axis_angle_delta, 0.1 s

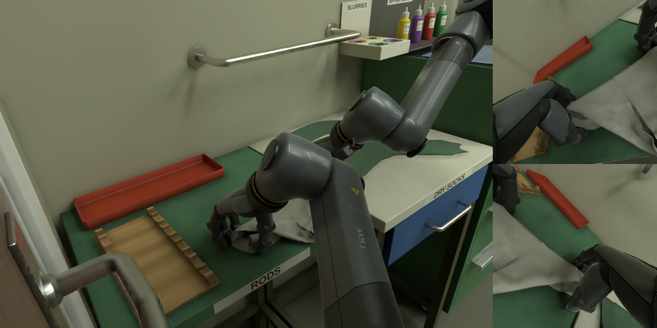R 492 -27 17, 2 -1 -100, 100 8 2, 62, tips 17 9 124, 27 87 125, 6 87 125, -16 88 121. L 480 175 16, 1 0 -100, -99 -11 -1, 45, tips 17 -18 123, 26 -78 125, 6 -81 125, -15 -78 121. Camera 125 480 425, 66 -58 -48, -69 -72 -7

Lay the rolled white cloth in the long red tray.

right position: 0.0 0.0 -0.2; rotation: -0.30 -0.76 0.57 0.2; gripper: 7.8; thumb: 0.0 -1.5 -0.2; index: 0.1 0.1 0.0; middle: 0.0 0.1 0.0; ring: 0.0 0.1 0.0
left position: 0.0 0.1 -0.3; rotation: 0.59 -0.80 0.11 0.3; gripper: 4.6; thumb: 0.0 0.2 0.0; index: 0.0 0.0 0.0; middle: 0.0 0.2 0.0; ring: 0.0 0.5 -0.1
